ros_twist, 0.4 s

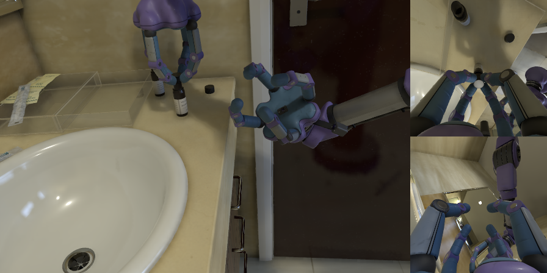R 519 38 908, 0 77 64, 69 -46 55, 60, tips 0 -40 179, 40 0 179, 0 40 179, -40 0 178. L 740 35 902, 0 0 -100, 21 -98 0, 18, tips 0 19 177, 19 -1 177, 0 -18 177, -19 1 177. Camera 202 471 1161, 62 -58 -53, -72 -68 -11

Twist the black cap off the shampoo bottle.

right_twist: {linear: {x: 0.000, y: 0.000, z: 0.000}, angular: {x: 0.00, y: 0.00, z: 0.00}}
right_gripper: {position: 0.061}
right_thumb: {thumb_x: 0.000, thumb_y: 0.000, thumb_z: 0.000}
right_index: {index_x: 0.000, index_y: 0.000, index_z: 0.000}
right_middle: {middle_x: 0.000, middle_y: 0.000, middle_z: 0.000}
right_ring: {ring_x: 0.000, ring_y: 0.000, ring_z: 0.000}
left_twist: {linear: {x: -0.001, y: 0.000, z: 0.050}, angular: {x: 0.00, y: 0.00, z: 0.00}}
left_gripper: {position: 0.004}
left_thumb: {thumb_x: 0.000, thumb_y: 0.000, thumb_z: 0.000}
left_index: {index_x: 0.000, index_y: 0.000, index_z: 0.000}
left_middle: {middle_x: 0.000, middle_y: 0.000, middle_z: 0.000}
left_ring: {ring_x: 0.000, ring_y: 0.000, ring_z: 0.000}
